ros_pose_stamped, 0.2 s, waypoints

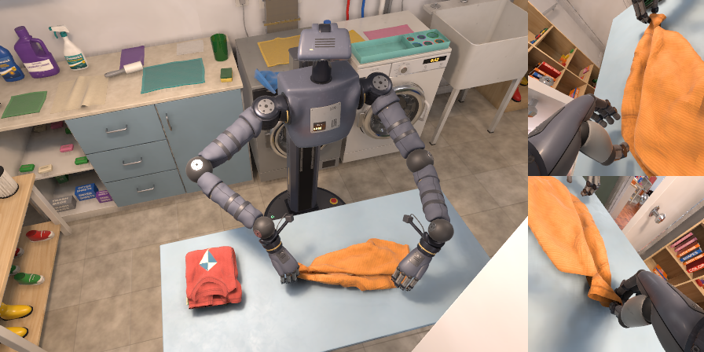R 560 -288 37, 0 0 -100, 90 44 0, 0, tips 16 48 121, 20 62 126, 3 57 124, -12 54 122, -28 57 109. L 686 81 48, 0 0 -100, -42 91 0, 42, tips 15 -19 124, 21 -76 125, 4 -76 125, -13 -76 122, -28 -78 110. Base. Camera 1121 -456 1237, -65 13 -75, 26 96 -6
right_pose: {position: {x: 0.5600, y: -0.2884, z: 0.0370}, orientation: {x: 0.529, y: 0.849, z: -0.001, w: 0.001}}
right_gripper: {position: 0.0000}
right_thumb: {thumb_x: 0.0162, thumb_y: 0.0479, thumb_z: 0.1208}
right_index: {index_x: 0.0196, index_y: 0.0620, index_z: 0.1255}
right_middle: {middle_x: 0.0034, middle_y: 0.0572, middle_z: 0.1239}
right_ring: {ring_x: -0.0125, ring_y: 0.0543, ring_z: 0.1217}
right_little: {little_x: -0.0278, little_y: 0.0567, little_z: 0.1093}
left_pose: {position: {x: 0.6855, y: 0.0807, z: 0.0480}, orientation: {x: -0.215, y: 0.977, z: 0.000, w: 0.001}}
left_gripper: {position: 0.0422}
left_thumb: {thumb_x: 0.0151, thumb_y: -0.0185, thumb_z: 0.1241}
left_index: {index_x: 0.0212, index_y: -0.0758, index_z: 0.1254}
left_middle: {middle_x: 0.0039, middle_y: -0.0756, middle_z: 0.1250}
left_ring: {ring_x: -0.0127, ring_y: -0.0762, ring_z: 0.1216}
left_little: {little_x: -0.0280, little_y: -0.0782, little_z: 0.1096}
base: {forward: 0.0000, left: 0.0000, turn_left: 0.000}

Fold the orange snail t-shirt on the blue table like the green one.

right_pose: {position: {x: 0.5600, y: -0.2886, z: 0.0369}, orientation: {x: 0.529, y: 0.849, z: -0.001, w: 0.001}}
right_thumb: {thumb_x: 0.0191, thumb_y: 0.0660, thumb_z: 0.1116}
right_index: {index_x: 0.0196, index_y: 0.0437, index_z: 0.1185}
right_middle: {middle_x: 0.0041, middle_y: 0.0524, middle_z: 0.1218}
right_ring: {ring_x: -0.0125, ring_y: 0.0549, ring_z: 0.1217}
left_pose: {position: {x: 0.6833, y: 0.0762, z: 0.0458}, orientation: {x: -0.177, y: 0.984, z: 0.000, w: 0.001}}
left_gripper: {position: 0.0448}
left_thumb: {thumb_x: 0.0147, thumb_y: -0.0167, thumb_z: 0.1241}
left_index: {index_x: 0.0212, index_y: -0.0767, index_z: 0.1254}
left_middle: {middle_x: 0.0039, middle_y: -0.0776, middle_z: 0.1250}
left_little: {little_x: -0.0279, little_y: -0.0785, little_z: 0.1096}
